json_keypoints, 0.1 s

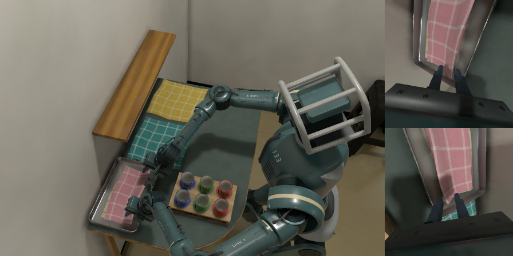R 589 37 813, 50 0 -87, 87 2 50, 28. L 586 238 815, 51 0 -86, -86 -2 -51, 28. Base. Camera 243 731 2064, 14 -61 -78, -97 -25 2
{"right": {"points": [529.2, 37.1, 916.7, 568.5, 36.5, 800.8, 609.9, 37.4, 824.6]}, "left": {"points": [525.1, 238.0, 918.8, 565.3, 237.9, 803.3, 606.5, 238.6, 827.5]}, "base": [0.0, 0.0, 0.000]}

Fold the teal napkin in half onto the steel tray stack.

{"right": {"points": [521.9, 37.3, 931.0, 561.1, 36.6, 815.1, 602.5, 37.5, 839.0]}, "left": {"points": [517.3, 237.6, 933.0, 557.5, 237.5, 817.4, 598.8, 238.2, 841.7]}, "base": [0.0, -0.1, 0.000]}
